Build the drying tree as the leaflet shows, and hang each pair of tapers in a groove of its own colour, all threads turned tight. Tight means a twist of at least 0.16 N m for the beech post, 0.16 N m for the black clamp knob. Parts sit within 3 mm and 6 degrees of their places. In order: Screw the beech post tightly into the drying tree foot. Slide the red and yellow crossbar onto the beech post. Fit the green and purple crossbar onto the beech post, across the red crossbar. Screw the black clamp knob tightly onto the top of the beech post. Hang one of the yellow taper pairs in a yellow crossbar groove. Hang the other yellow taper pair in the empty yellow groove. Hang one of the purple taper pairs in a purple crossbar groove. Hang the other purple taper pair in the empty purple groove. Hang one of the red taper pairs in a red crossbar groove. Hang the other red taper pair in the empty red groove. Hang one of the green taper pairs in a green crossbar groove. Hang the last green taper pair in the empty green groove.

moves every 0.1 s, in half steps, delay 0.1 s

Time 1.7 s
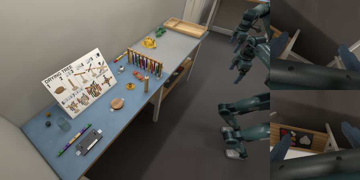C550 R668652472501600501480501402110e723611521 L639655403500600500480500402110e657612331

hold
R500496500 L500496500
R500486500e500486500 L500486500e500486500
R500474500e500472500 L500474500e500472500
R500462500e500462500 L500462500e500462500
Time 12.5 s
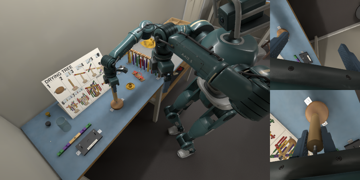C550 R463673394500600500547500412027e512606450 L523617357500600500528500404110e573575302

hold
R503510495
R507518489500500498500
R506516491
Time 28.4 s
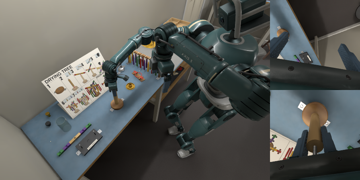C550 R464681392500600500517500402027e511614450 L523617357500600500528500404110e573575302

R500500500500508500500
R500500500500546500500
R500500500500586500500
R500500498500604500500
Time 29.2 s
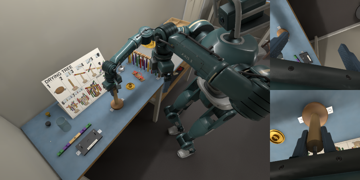C550 R464681392501600500424501435027e511613449 L523617357500600500528500404110e573575302

R500500500500608502500
R500500500500608502500
R500500500500610502500e500490498
R500500498500608502500
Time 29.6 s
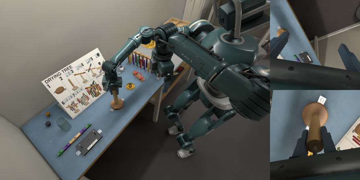C550 R464681392501600500401501510027e511612449 L523617357500600500528500404110e573575302

R500500500500608502500
R500500500500608502500
R500500500500610502500
R500500500500610502500
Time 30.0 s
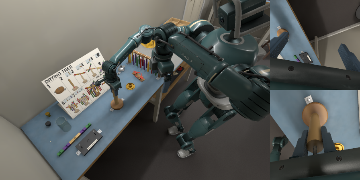C550 R464681392501600500439501579027e512611448 L523617357500600500528500404110e573575302

R500500500500610502500e501486496
R500500500500608502500
R500500500500608502500
R500500500502608502500
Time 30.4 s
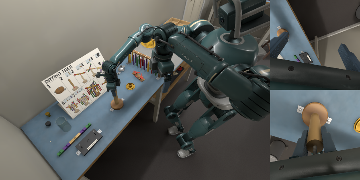C550 R464681392501600500516500599027e512609448 L523617357500600500528500404110e573575302

R500500500502608502500
R500500500500608500500
R500500500500608500500
R500500500500608500500
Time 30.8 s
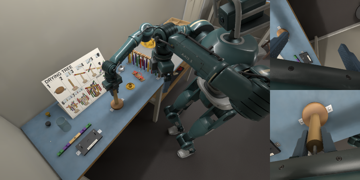C550 R463681392501600500582500557027e512608447 L523617357500600500528500404110e573575302

R500500500500608500500e502486490
R500500500500610500500
R500500500500602500500
R500500500500564500500
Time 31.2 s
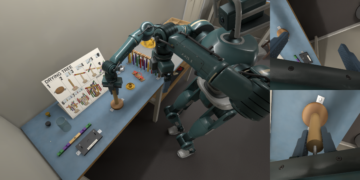C550 R463681392501600500598499480027e513605446 L523617357500600500528500404110e573575302

R500500500502524500500
hold
hold
R500500500500498500513
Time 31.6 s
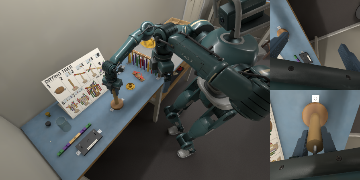C550 R463681392501600500592499462027e513604445 L523617357500600500528500404110e573575302

hold
hold
hold
R500500500502494500500
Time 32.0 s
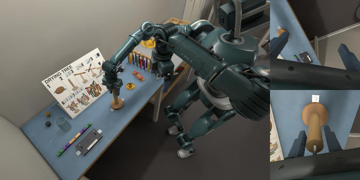C550 R464681392501600500593499462040e513604445 L523617357500600500528500404110e573575302

R500500500502456500500
R500500500500414500500
R500500500500396500500
R500502500500392500500
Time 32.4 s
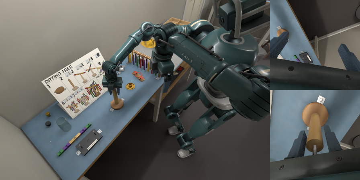C550 R463681392500600500600500504040e513605446 L523617357500600500528500404110e573575302

R500500500500390500500
R500500500500392500500
R500500500500392500500
R500500500500390500500
